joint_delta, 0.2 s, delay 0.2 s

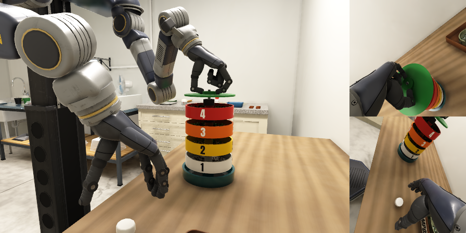R joints 81 66 -107 94 84 -57 -48, 401 -297 91, -9 -15 -99, 49 85 -17, 96, tips 15 -12 123, 20 106 124, 4 104 126, -13 103 122, -29 96 106. L joints -7 32 -34 104 -5 -103 39, 472 5 230, -1 -2 -100, -100 0 1, 19, tips 16 -23 107, 17 -69 108, 6 -45 63, -10 -43 56, -22 -42 51. Torso joints 724. Base. Camera 605 -563 268, -38 91 -16, 92 38 -1

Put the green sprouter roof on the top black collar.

R499496499495498502497486t500517501i501489501m500491499r501491499l501499500 L510501486499505502508485t501497498i500505499m500500500r500500501l501501501 B500500500
